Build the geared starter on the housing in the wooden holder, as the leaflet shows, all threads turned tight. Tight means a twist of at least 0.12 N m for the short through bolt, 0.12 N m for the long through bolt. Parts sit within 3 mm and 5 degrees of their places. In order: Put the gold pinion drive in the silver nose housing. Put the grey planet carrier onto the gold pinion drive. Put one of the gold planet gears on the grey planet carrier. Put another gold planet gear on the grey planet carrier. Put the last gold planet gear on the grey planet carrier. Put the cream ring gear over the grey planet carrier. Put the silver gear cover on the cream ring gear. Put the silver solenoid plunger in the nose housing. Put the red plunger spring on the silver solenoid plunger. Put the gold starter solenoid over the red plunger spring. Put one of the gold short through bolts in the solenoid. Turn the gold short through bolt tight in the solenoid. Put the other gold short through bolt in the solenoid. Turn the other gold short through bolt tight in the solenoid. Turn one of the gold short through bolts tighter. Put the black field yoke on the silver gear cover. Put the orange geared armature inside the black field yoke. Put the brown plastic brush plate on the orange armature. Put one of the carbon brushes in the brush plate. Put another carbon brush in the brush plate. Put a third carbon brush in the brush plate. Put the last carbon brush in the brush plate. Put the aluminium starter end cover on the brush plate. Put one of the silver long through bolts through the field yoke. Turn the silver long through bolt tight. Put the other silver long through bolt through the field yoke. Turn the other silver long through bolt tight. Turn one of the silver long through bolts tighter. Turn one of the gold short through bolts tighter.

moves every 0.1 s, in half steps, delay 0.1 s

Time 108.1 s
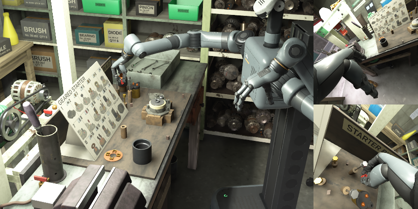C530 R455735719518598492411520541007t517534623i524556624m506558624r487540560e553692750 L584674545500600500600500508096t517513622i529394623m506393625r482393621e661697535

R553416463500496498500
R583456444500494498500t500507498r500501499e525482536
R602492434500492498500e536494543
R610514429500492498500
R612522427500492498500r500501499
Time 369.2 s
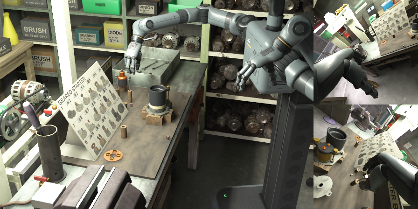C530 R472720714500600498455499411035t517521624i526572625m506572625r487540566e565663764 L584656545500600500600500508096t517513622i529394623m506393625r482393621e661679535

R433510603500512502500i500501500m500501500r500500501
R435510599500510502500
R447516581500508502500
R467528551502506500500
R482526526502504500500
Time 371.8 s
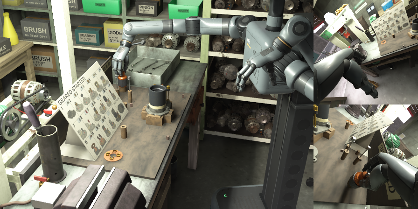C530 R454736741499600498446498416025t517526624i525568625m506567625r487540567e550673746 L584656545500600500600500508096t517513622i529394623m506393625r482393621e661679535

Rt500499500i500499500m500499500
Rt501509497i500495498m500496498r500500499
Rt502520494i499490497m500491496r500500497
R502496502t503527490i499486495m500487494
R500474500t503525491r500500497
R500446500t503525491i499485496m500487495r500500497
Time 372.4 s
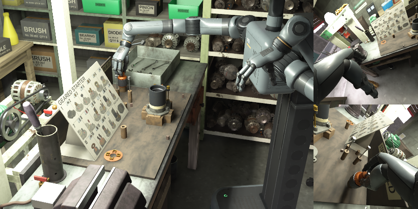C530 R454736741499600498446498416020t517530623i525566625m506565624r487540564e550673746 L584656545500600500600500508096t517513622i529394623m506393625r482393621e661679535

R501414494r500500497e515458527
R509390487r500500497
R525384464r500500497
R542394438
R558422412i499486495r500501497
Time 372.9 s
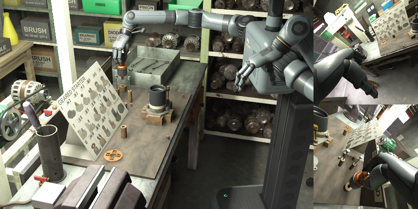C530 R457714736499600499446499416020t516529623i525565625m506564625r487540560e558662758 L583656546500600500600500508096t517513622i529394623m506393625r482393621e661679535

R569444397e553466547
R572456389e543466534
R574458389r500501499e532470523
R574458389e526474516
R574458389e517474508
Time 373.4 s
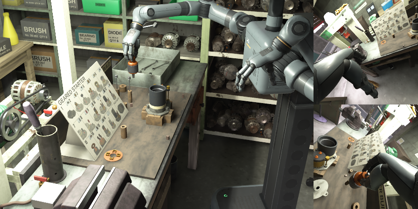C530 R473703712499600499446499416020t516529623i525565625m506564625r487541557e568655766 L584656546500600500600500508096t517513622i529394623m506393625r482393621e661679535

R572460391e508476501
R572458391e500482496
R572458393e493486493
R570462395e487486487
R560476410e483492486
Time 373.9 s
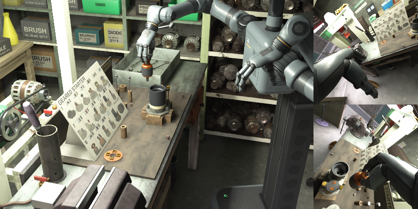C530 R494693680499600499446498416019t516529623i525565625m506564625r487542557e569649765 L584656545500600500600500508096t517513622i529394623m506393625r482393621e661679535

R548494431e483498486
R527510461e489502493
R509522489e496508498
R500526502e500512504
R500524502e500508502
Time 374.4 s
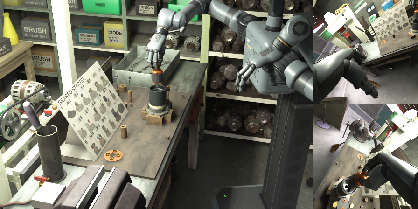C530 R502694667499600499446498416020t516529623i525565625m506564625r487542557e566650763 L584656545500600501600500508096t517513622i529394623m506393625r482393621e661679535

R502510500e500502500
hold
hold
hold
R502494502
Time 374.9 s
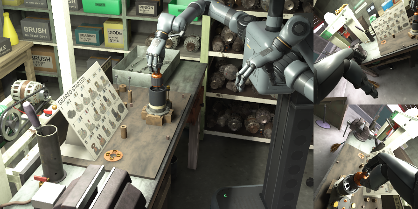C530 R502699668499600498446498416020t516529623i525565625m506564625r487542557e566651763 L584656545500600501600500508096t517513622i529394623m506393625r482393621e661679535

hold
hold
hold
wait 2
R504492500
R504490498
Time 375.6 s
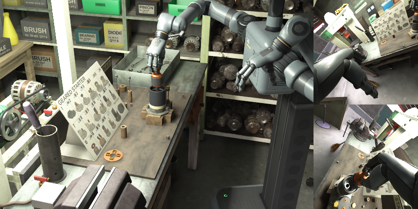C530 R502699668499600498446498416020t516529623i525565625m506564625r487542557e566651764 L584656545500600500600500508096t517513622i529394623m506393625r482393621e661679535

hold
hold
hold
R502510502
R502528502498500500500
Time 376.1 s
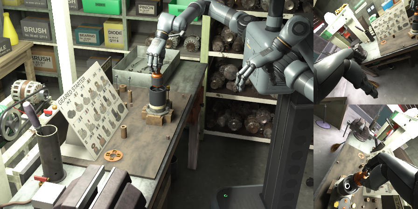C530 R502698667499600498446498416020t516529623i525565625m506564625r487542557e566651763 L584656545500600500600500508096t517513622i529394623m506393625r482393621e661679535

R504538502
R502538500498500500500
R502532500
R502524500
R504516500
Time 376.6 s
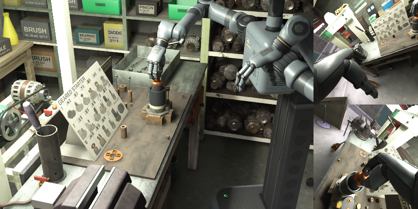C530 R502709668500600497446497416020t516529623i525565625m506564625r487542557e566655764 L584656545500600500600500508096t517513622i529394623m506393625r482393621e661679535

R504512500
R502508500t505526490r500501500
R502506500
R504506500
R504506500
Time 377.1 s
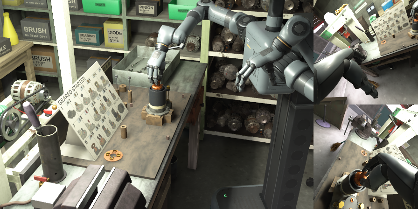C530 R502714668499600497446497416019t517529623i525565625m506564625r486543557e566657764 L584656545500600500600500508096t517513622i529394623m506393625r482393621e661679535

R504506500t503525491i499485495
R502506500
R502506500
R502506500
R502502500
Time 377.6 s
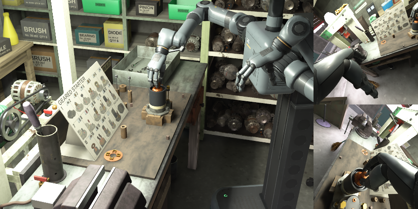C530 R503717668499600497446497416019t518529623i525566625m506564625r486543557e565659764 L584656545500600500600500508096t517513622i529394623m506393625r482393621e661679535

hold
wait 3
R502498500t501513497i499492498m500494498
Rt500499500i500499500m500499500e500494500
Ri500501500m500501500
Rt500499500i500502500m500502500
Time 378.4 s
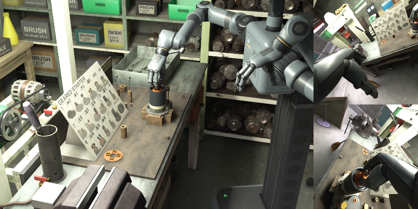C530 R503719668499600497446497416021t518528624i525566625m506564625r486543557e565659764 L584656545500600500600500508096t517513622i529394623m506393625r482393621e661679535

Rt500499500i500503500m500502500
Rt500498500i500503500m500503500
Rt500497500i500503500m500504500
hold
Ri500500499m500501500r500499504
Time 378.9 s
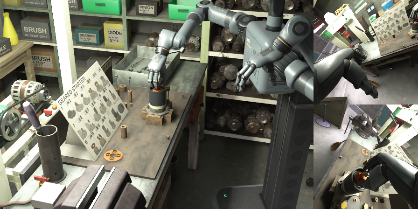C530 R503718667499600497446497416029t518524624i526570625m506569625r486543557e565659764 L584656545500600500600500508096t517513622i529394623m506393625r482393621e661679535

Ri500499500r500497506
R500492502t499500500r500498507
R500474500r500499505
R500460500r500500504
R502458500
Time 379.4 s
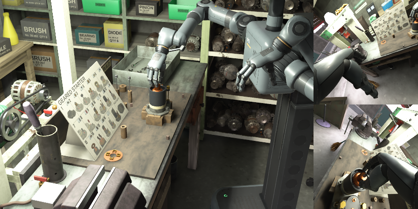C530 R503715668499600497446497416030t517523624i526570625m506569625r487540564e565658764 L584656545500600500600500508096t517513622i529394623m506393625r482393621e661679535

R502470500r500500502
hold
hold
R500500500
hold
hold
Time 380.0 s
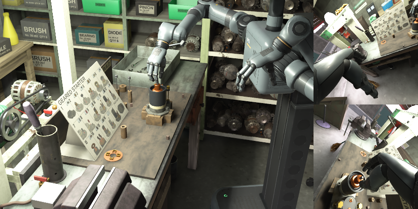C530 R503710668499600497446497416030t517523624i526570625m506569625r487540567e566655764 L584656545500600500600500508096t517513622i529394623m506393625r482393621e661679535

R500498500
Re500498500 L500498500e498498498
Re502502500 Le495500494
hold
Re502514500 Le489504491
R500496500e502518500 Le485504491
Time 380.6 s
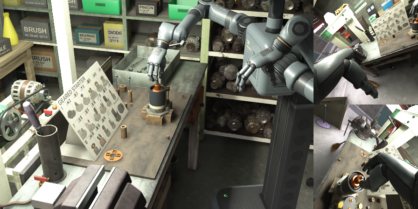C530 R503710668499600497446497416030t517523624i526569625m506569625r487540567e566656764 L584656545500600501600500508096t517513622i529394623m506393625r482393621e661679535

Re502522500 Le485506489
Re502520500 Le485506489
Re502526500 L500498500e481508490
Re502526500 Le481506490
Re502528498 Le481508490
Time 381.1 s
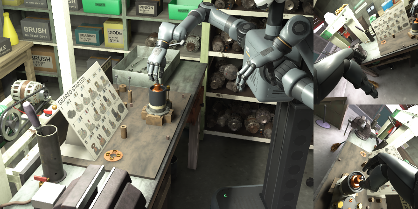C530 R503709668499600497446497416030t517523624i526569625m506569625r487540567e567662764 L584655545500600500600500508096t517513622i529394623m506393625r482393621e657681532

Re502530498 Le479510490
Re502530498 Le477510492
R502498500e500530498 L498500502e477510494
Re500528498 Le482508496
Re500526496 Le490504499
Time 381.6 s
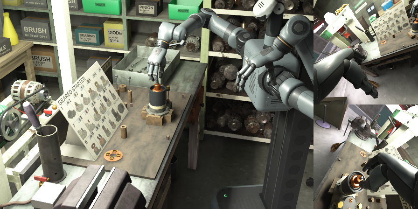C530 R503709668499600497446497416030t517523624i526569625m506569625r487540567e567671763 L584655545500600500600500508096t517513622i529394623m506393625r482393621e650684530

R500500500e500528496 Le494504503
Re500528496 Le496502504
Re500526496 L500500500e498502504
R500500500e500522496 Le498502504
Re500516498 L500502500
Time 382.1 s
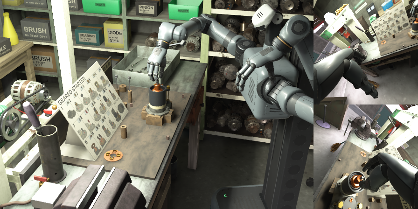C530 R503710668499600497446497416030t517523624i526569625m506569625r487540567e567677762 L584655545500600500600500508096t517513622i529394623m506393625r482393621e649685530

Re500512498 Le500502504
hold
hold
hold
hold
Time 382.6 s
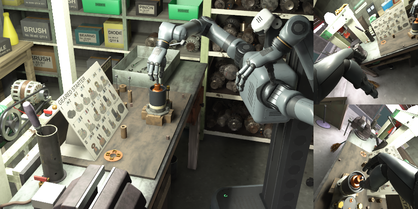C530 R503709668499600497446497416030t517523624i526569625m506569625r487540567e567679762 L584655545500600500600500508096t517513622i529394623m506393625r482393621e649685531

hold
Rt500497501i500505501m500497498
Rt500487502i502516502m500485488
Rt500475501i502526501m500476471
Rt501471498i503526499m500478461
Rt500476496i502520497m500490468
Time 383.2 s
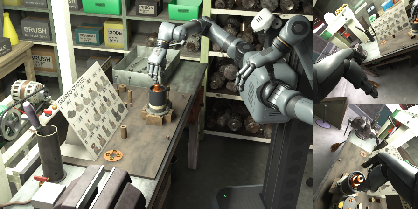C530 R503710668499600497446497416048t516506626i527590627m506549604r487540567e567679762 L584656545500600500600500508096t517513622i529394623m506393625r482393621e649685531

Ri501511497m500498479
Rt500493498m500500490
Rm500500495
R500500498t501501500i500498500
R493492489498504498500t500507502i499492501
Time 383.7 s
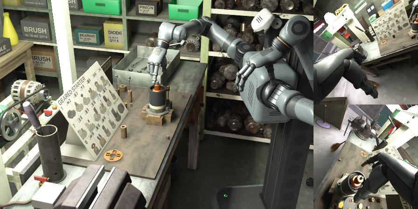C530 R503710668499600497446497416070t517487622i529604624m506544576r487540567e567679762 L584656545500600500600500508096t517513622i529394623m506393625r482393621e649685531

R484484477497512494500t500511502i499489501
R469498451495524490500i499492499
R453518426493534489500
R441532411491542487500t500503500i500502499
R437536403487548485500t500503500i500499500
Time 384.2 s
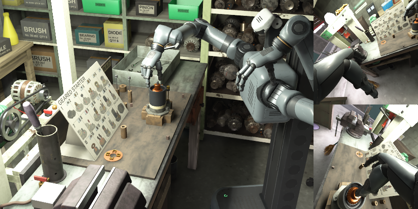C530 R495710655506600493430499428052t517498624i528590625m506544575r487540567e558680754 L584655545500600500600500508096t517513622i529394623m506393625r482393621e649685531

R439538401485548487500
R439538403485548489500t500503500
R439536403485550491500t499500500
R439538403483550492500t500508500i500492500m500500498r500500498e465514403
R441538403481550494500t500501500i500500499m500500499r500499500
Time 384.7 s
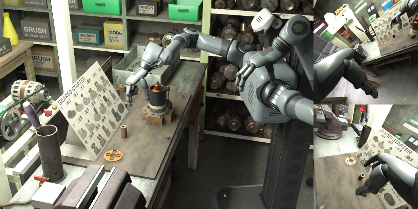C530 R477721626511596474405503470047t517503624i527588625m506544575r487540566e542685725 L584656545500600500600500508096t517513622i529394623m506393625r482393621e649685531

R441538403482550496500t500506500i499494500m500500499r500500499
R441540403482548498500t500498500i501504500m500500501r500500501
R443546405480548498500t500498499
R448560413482546500500
R455578424484540501500
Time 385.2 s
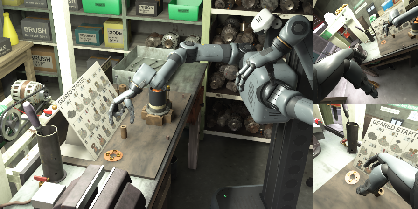C530 R463731603501591458401505509046t517504624i527588625m506544575r487540566e539691700 L584656545500600500600500508096t517513622i529394623m506393625r482393621e649685531

R467592443486530503500e525552401
R476600462490520503500e531554421 Le502498502
R488584481494512503500
R495564492
R496532498
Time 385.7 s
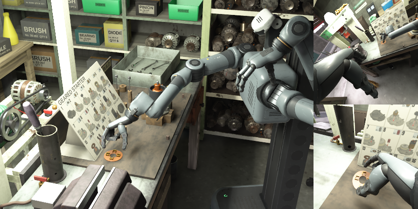C530 R456754591491587451404506528047t517503623i527589625m506544575r487540567e545704676 L584656545500600500600500508096t517513622i529394623m506393625r482393621e650685531

R500514500
hold
hold
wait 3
R500500502
R498502502
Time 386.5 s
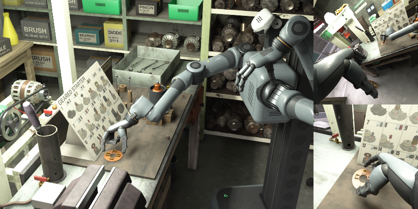C530 R456757591491587451404506528047t517503623i527589625m506544575r487540567e546707675 L584656545500600500600500508096t517513622i529394623m506393625r482393621e649685531

hold
hold
hold
R500510500
R498520502
R498522502
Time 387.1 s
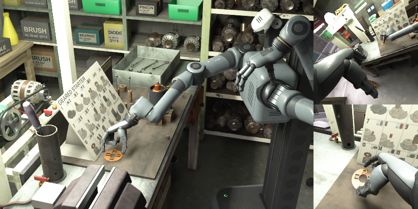C530 R455759591491587451404506528047t517503623i527589625m506544575r487540567e546708674 L584656545500600500600500508096t517513622i529394623m506393625r482393621e649685531

R498518502
R500512500
hold
hold
hold
Rt500501501i500498500
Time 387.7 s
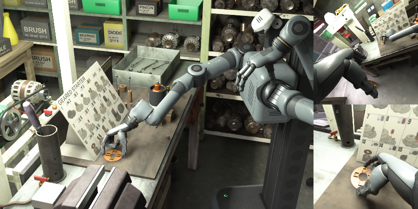C530 R455762591491587451404506528047t517503623i527589625m506544575r487540567e548710673 L584656545500600500600500508096t517513622i529394623m506393625r482393621e649685531

Ri500496500
Rt500501500i500496500
Rt500499500i500495500
hold
Ri500495500
Ri500495500
Rt499500500
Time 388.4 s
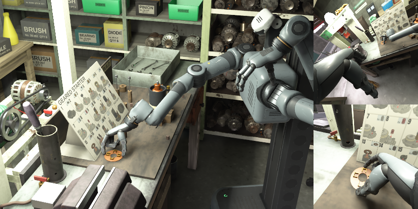C530 R455762592491587451404506528048t517501624i527585625m506544575r487540567e548710673 L584656545500600500600500508096t517513622i529394623m506393625r482393621e649685531

Ri500495500
Ri500495500
hold
Rt500501500i500495500
Ri500495500
Ri499495500
Ri500495500
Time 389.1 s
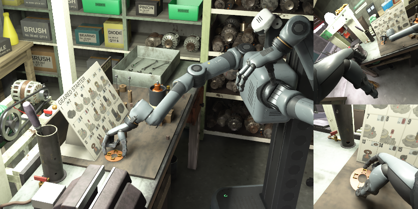C530 R455761592491587451404506528046t517499623i526579625m506544575r487540567e547710673 L584656545500600500600500508096t517513622i529394623m506393625r482393621e649685531

Ri500495500
Ri500495500
Ri500495500
Ri500495500
Ri500494500
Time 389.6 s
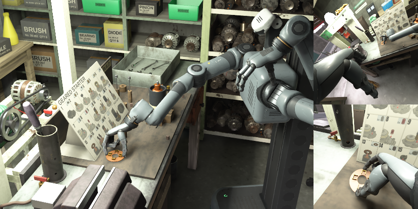C530 R455761592491587451404506528045t517499623i526575625m506544575r487540567e547710673 L584656545500600500600500508096t517513622i529394623m506393625r482393621e649685531

Rt500504501i500497500
Rt500509501i499494499m500500499r500500499
Rt500514501i499491498m500500497r500500497
Rt500514501i499489497
R500500500t501514501i499488497m500500497r500500497e498490500
R500478500m500500497r500500497
R500448502m500500497r500500497
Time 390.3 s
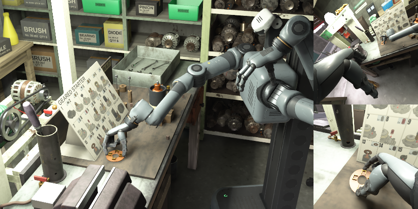C530 R455761591491587451404506528043t516500623i526574625m506544572r487540564e547709673 L584656545500600500600500508096t517513622i529394623m506393625r482393621e649685531

R505410510502502500500
R512388521m500500497r500500497
R524382538500502500500e469430579
R535390557e471432601
R547408578500502498500m500500497r500501498e481440618
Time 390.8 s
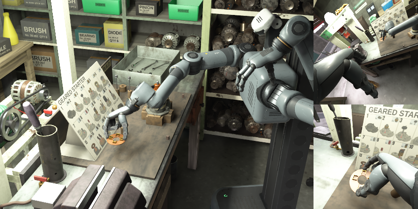C530 R457739596490587452405505530043t516500623i526574625m506544567r487540559e541696685 L584656545500600500600500508096t517513622i529394623m506393625r482393621e649685531

R555426593500504498500e492452627
R562446603500504498500e502464626
R566460608500504498500t502513501m500501498r500501499e514472627
R566466608500504498500e526478622
R567468610500504498500e537478619
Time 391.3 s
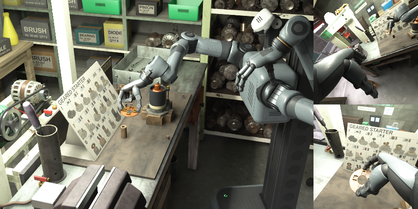C530 R472721620488587452406505533043t516500624i526574625m506544564r487541557e540684718 L584656545500600500600500508096t517513622i529394623m506393625r482393621e649685531

R566468608502504498500
R566468608502504498500
R569468610500504498500
R566468608500504498500e577480595
R564468604502504498500e586476586
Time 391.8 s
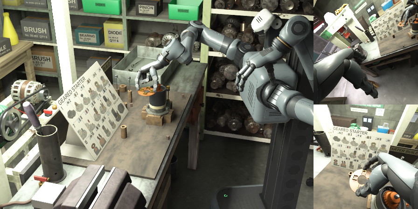C530 R492711652486586452408506538044t516500624i526574625m506545563r487542557e558678753 L584656545500600500600500508096t517513622i529394623m506393625r482393621e649685531

R559476595502504498500e587482574
R540500565
R519524534
R505534512
R500530502
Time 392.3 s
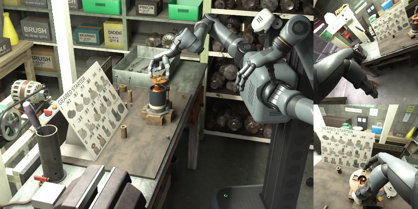C530 R503709669485587452408506540044t516500624i526574625m506545563r487542557e572677765 L584655546500600500600500508096t517513622i529394623m506393625r482393621e649685531

R500518500
hold
hold
hold
hold
